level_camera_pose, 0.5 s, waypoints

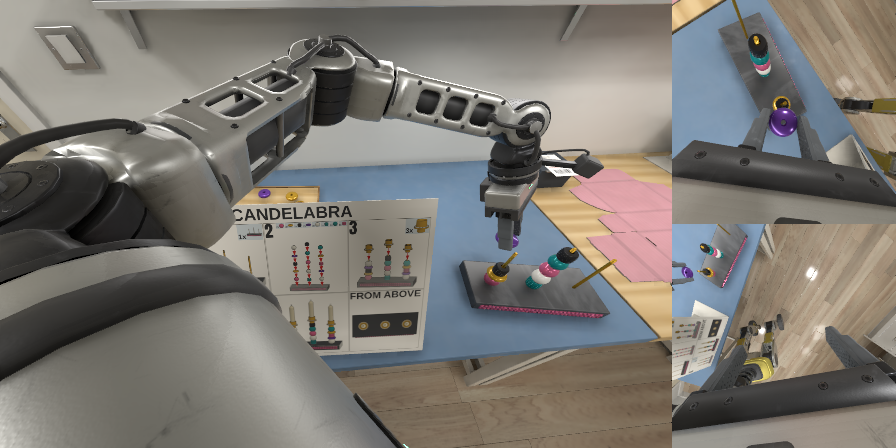R 437 -5 -76, 0 100 0, 72 0 -70, 110. L 327 350 288, 31 91 -29, -68 0 -73, 38. Base. Head 44 48. Camera 518, 0 74 67, 100 0 0
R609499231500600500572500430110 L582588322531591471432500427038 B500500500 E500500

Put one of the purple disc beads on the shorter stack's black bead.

L587590318530591471432500427028
